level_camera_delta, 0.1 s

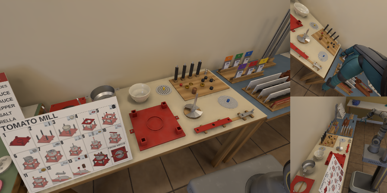R 526 246 338, 0 100 0, -25 0 97, 60, tips 13 -11 103, 13 88 104, 5 37 62. Base. Camera 1409, -4 68 73, 100 6 0

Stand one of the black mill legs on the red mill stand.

R501500501500500500499t500500500i501501500m500500500 B545471509
